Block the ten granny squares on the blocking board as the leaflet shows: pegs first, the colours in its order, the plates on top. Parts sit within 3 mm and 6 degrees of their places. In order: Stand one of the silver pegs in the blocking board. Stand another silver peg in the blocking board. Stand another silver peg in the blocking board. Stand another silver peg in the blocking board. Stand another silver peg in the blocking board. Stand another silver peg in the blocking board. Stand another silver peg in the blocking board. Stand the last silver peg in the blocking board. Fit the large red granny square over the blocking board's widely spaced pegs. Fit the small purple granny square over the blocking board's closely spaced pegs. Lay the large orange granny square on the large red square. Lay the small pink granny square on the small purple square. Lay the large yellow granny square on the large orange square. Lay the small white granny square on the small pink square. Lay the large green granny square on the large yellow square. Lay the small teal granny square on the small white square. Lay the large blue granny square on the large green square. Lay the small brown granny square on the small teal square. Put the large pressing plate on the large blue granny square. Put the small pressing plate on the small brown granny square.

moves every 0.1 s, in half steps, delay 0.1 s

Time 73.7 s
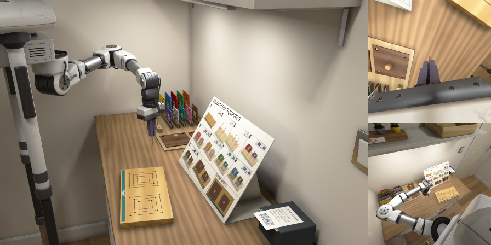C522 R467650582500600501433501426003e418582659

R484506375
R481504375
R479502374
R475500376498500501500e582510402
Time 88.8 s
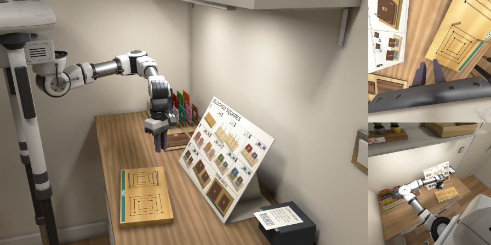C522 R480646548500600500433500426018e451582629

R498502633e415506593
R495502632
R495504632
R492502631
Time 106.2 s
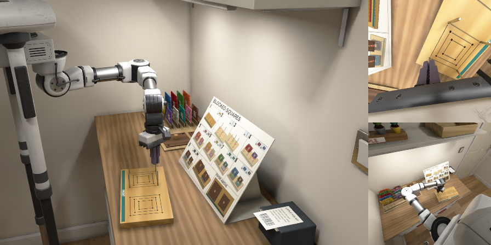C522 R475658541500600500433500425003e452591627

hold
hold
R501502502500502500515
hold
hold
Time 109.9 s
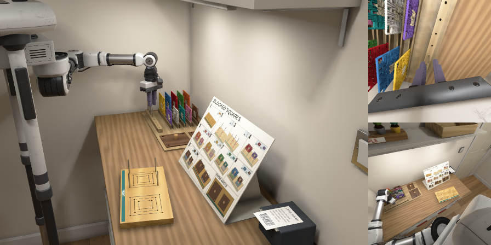C522 R459649675500600500433500426018e370589670

hold
hold
R500518500
R500536500
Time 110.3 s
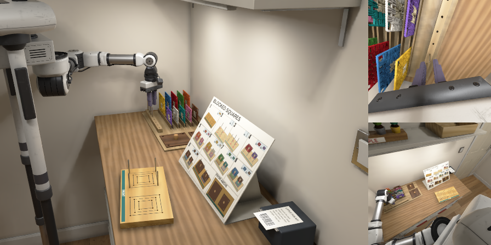C522 R459649676500600501433500426018e370589670

R500544500
R500538500
R499522498
R500506500
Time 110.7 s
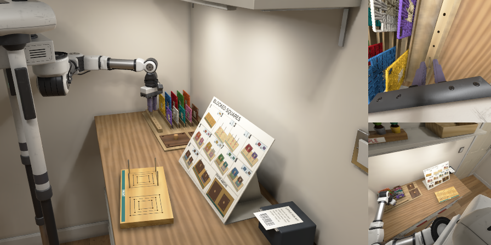C522 R459657676500600501433500426018e370593670

hold
hold
R500500500500500500482
hold
hold
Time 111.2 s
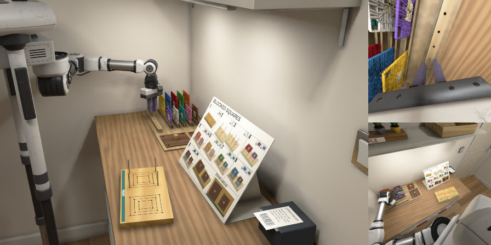C522 R459658676500600501433500426017e370593670

hold
hold
hold
R500486500
R500460500
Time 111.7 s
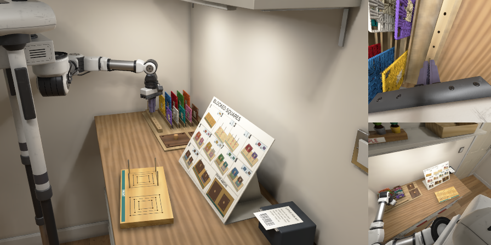C522 R459658676500600501433500426003e370593670

R502446487
R503450466
R506466434
R510482400
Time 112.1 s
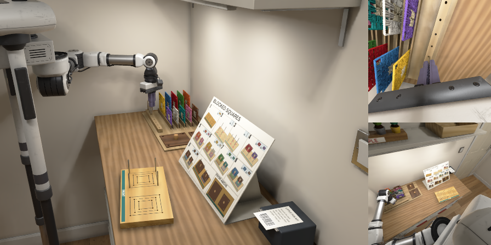C522 R460648673500600501433501426003e370588670

R511496378e526502501
R512502369e538508501
R513506366
R510508365498500501500
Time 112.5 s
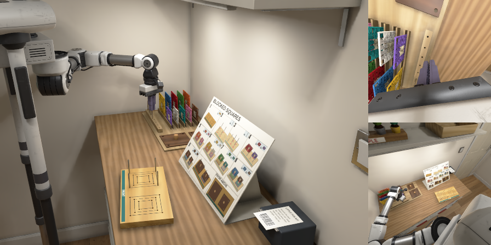C522 R462646648500600501433501426003e375587670

R511508367
R511506367
R510506365
R509504366e601506475
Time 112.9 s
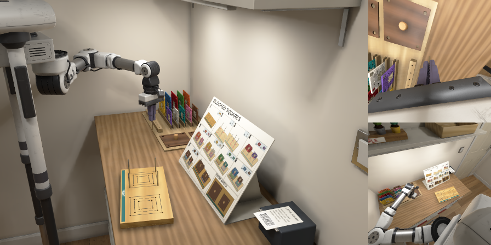C522 R465648619500600501433501425003e390587669

R509504366e607508466
R509504366e611508457
R507502367
R504502366
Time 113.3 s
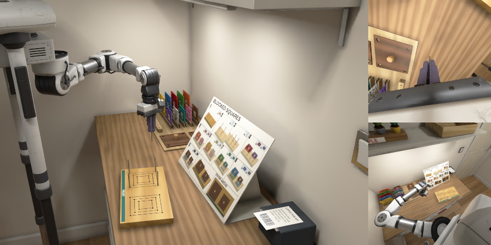C522 R467649590500600501433501425003e413588662

R502500367
R501500366
R501500366
R500500367
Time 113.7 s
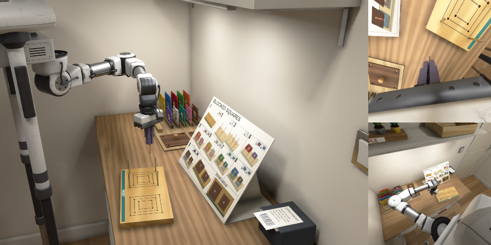C522 R467649561500600501433501426003e438588645

R497498366e583510388
R497498366e573512382
R497500366e560506376
R494502365e550502374
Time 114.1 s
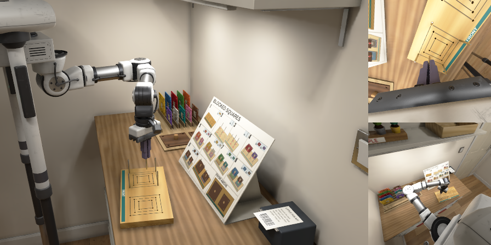C522 R467649532500600501433500426003e456589620

R492502366
R491502367
R489504373
R490506379
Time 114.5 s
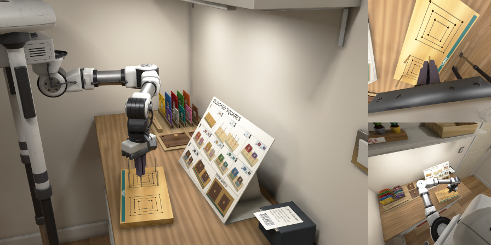C522 R465649502500600501433500426003e465589592

R492508401
R493512428
R497510458
R500504484
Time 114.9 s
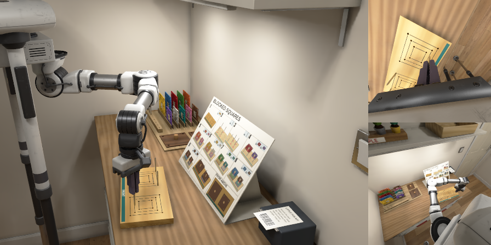C522 R463651481500600501433501426003e465590570

hold
hold
hold
R502500499
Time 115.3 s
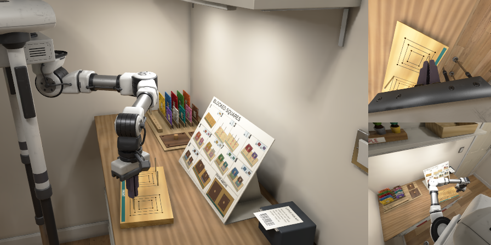C522 R463652479500600500433500426003e465590568

R503500498
R504502500
R503508501
R500510500
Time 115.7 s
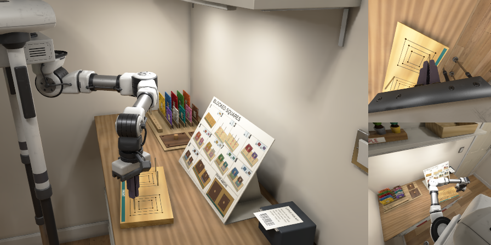C522 R464652479500600500433500426003e465590568

R500512500
R500512500
R500512500
R500510500
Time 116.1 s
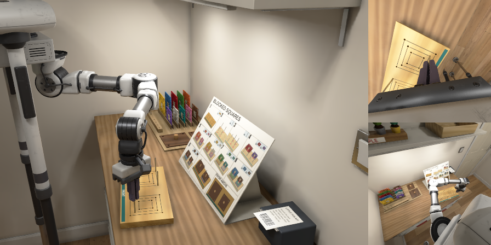C522 R464655478500600500433500426003e465591568

R500512500
R500512500
R500512500
R500510500
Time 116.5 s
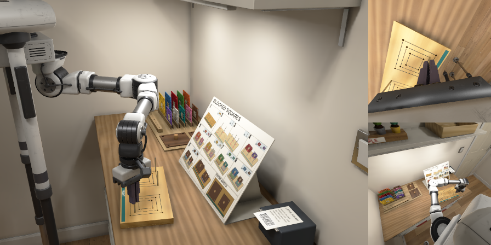C522 R464657479500600500433500426003e465593568

R500510500
hold
R500500500
hold
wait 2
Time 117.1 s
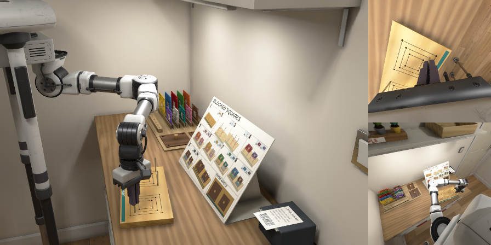C522 R464658478500600500433500426003e465593568

hold
hold
R500500500500500500515
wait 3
R500496500
R500474500
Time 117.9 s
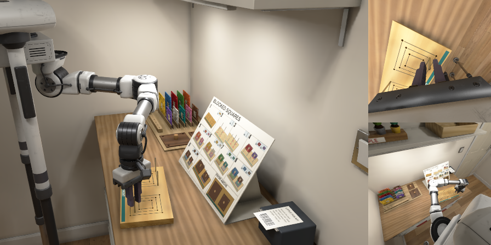C522 R464658478500600500433500426018e465593568

R501452502
R502444503
R501450511
R501470538
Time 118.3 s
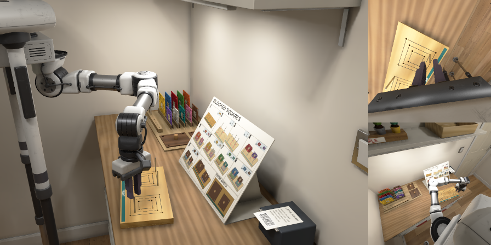C522 R464650479500600500433500426018e465589569

R504490571
R508502602
R509504620
R508506627501502502500
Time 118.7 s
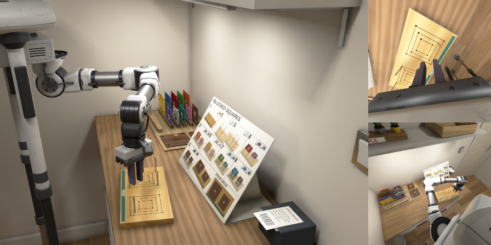C522 R465646493501600500433500426018e466587583

R506506628
R505506629e465510624
R505504629
R504504627
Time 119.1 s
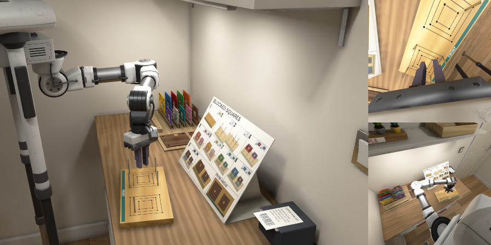C522 R466647520500600500433500426018e460587610

R502502628
R503502630
R502500628
R500500629
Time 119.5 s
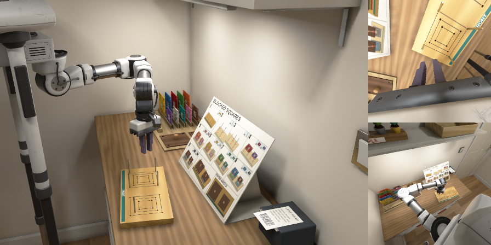C522 R467648548500600500433500426018e446588636

R497500628e399502590
R497498628e398504575
R496498627
R497498628
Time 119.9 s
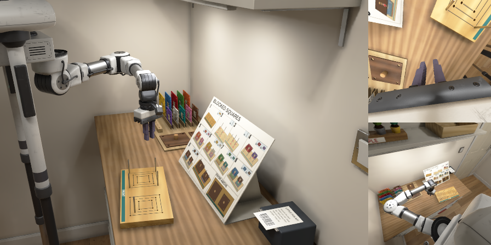C522 R466647576500600500433500426018e425588656

R497496628
R495496628
R492496627
R492498627
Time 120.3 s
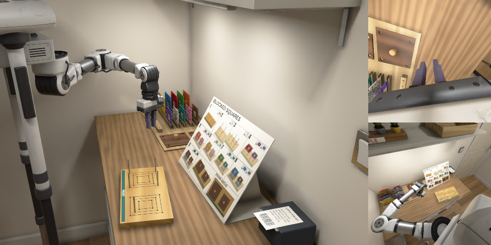C522 R465647604500600500433500426018e401587666

R492498627
R492498627
R490498628e436502505
R487498627e444508502
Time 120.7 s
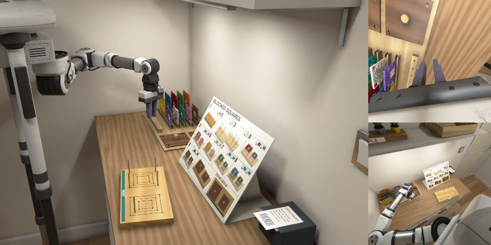C522 R463646631499600500433500426018e383587670

R487500627
R487502627
R488504624
R488504615
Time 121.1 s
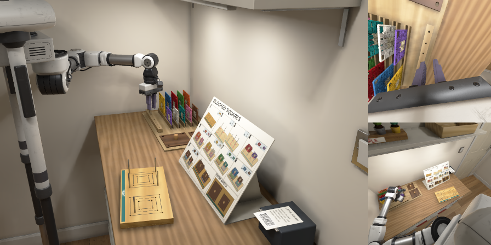C522 R460646659499600500433499426018e372588670

R488506604
R490510579
R494512554
R499508526502500499500
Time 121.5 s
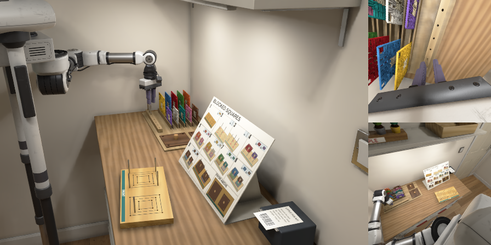C522 R458648681499600500433499426018e369588670

R500502507
hold
hold
R500518500
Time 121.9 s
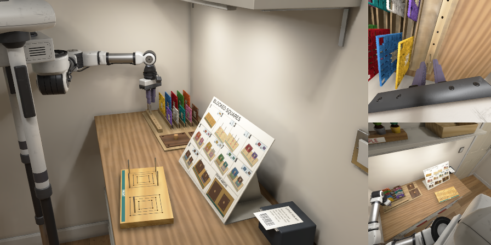C522 R457649685499600501433500426018e369589670

R500536500
R497544499
R497540499
R498524501500498500500
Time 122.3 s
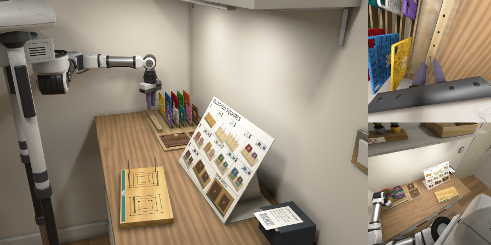C522 R457655685499600501433500426018e369592670

hold
R500500500
hold
R500500500500500500482
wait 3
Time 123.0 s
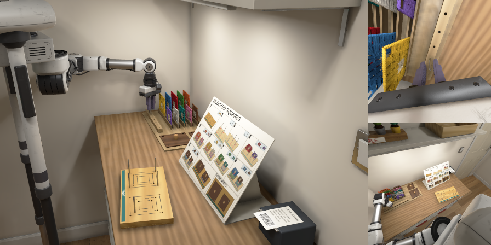C522 R457658685499600501433500426018e369593670

hold
hold
R500496500
R500474500
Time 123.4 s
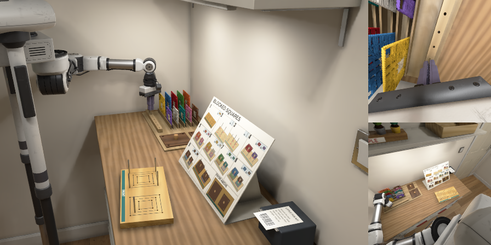C522 R457658685499600501433500426003e369593670

R501454497
R504454484
R508468461
R513482426e507498500
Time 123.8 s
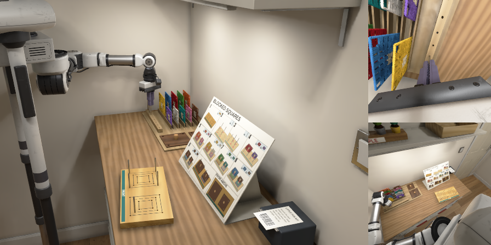C522 R457651683499600501433500425003e369589670

R517492396
R518496379
R517496373
R513500370
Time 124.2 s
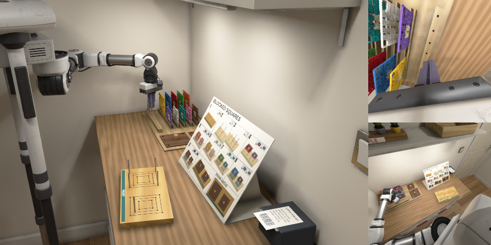C522 R460648663500600501433501426003e371588670

R512500369
R512500369e557508499
R511500370
R511500370
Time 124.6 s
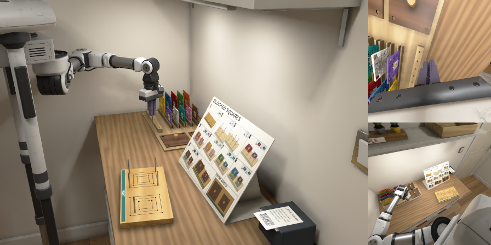C522 R463648635500600501433501426003e381588670

R508500369
R508500369
R508500369
R508500369
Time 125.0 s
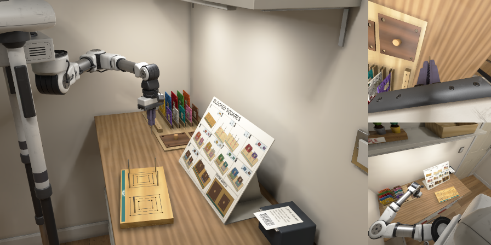C522 R465648606500600501433501426003e400588667

R508500369e612506450
R506500370e612506438
R506500370e611506427
R509498370
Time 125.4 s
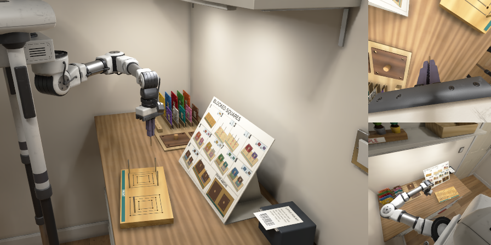C522 R467648578500600501433501426003e424588656

R511500370
R511502370
R511500370
R511500370
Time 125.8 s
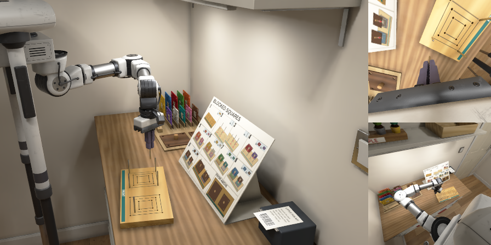C522 R469648549500600501433500426003e446588636

R512502369e565508380
R516504371
R519504372
R523506371
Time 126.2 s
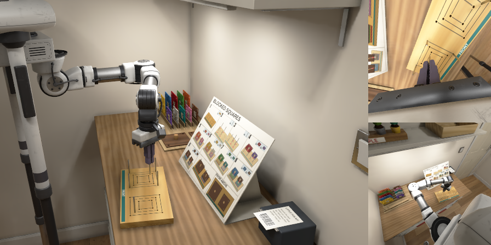C522 R472648521500600501433500426003e461589609

R526508372
R529512382
R530514395
R527514422
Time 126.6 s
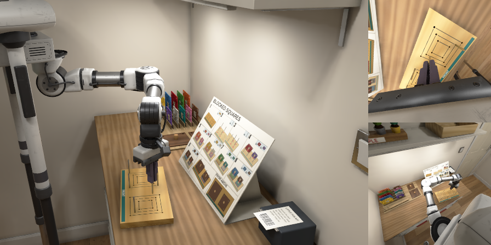C522 R477650494499600501433500426003e466589582

R520514450
R514510476
hold
hold
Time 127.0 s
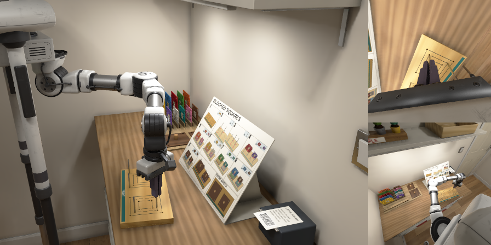C522 R481653481500600501433501426003e465590569

hold
hold
hold
R500504500
R498508501
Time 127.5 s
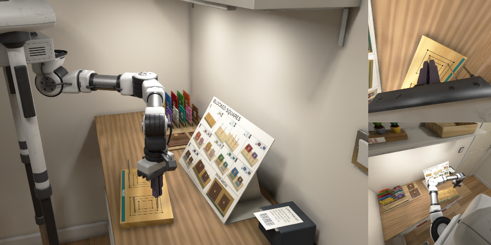C522 R481653481500600501433500426003e465590569

R498510501
R501510502
R500512500
R500512500
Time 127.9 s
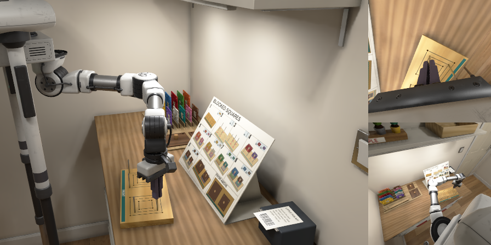C522 R481655481500600501433501426003e465591569

R500512500
R500512500
R500512500
R500512500
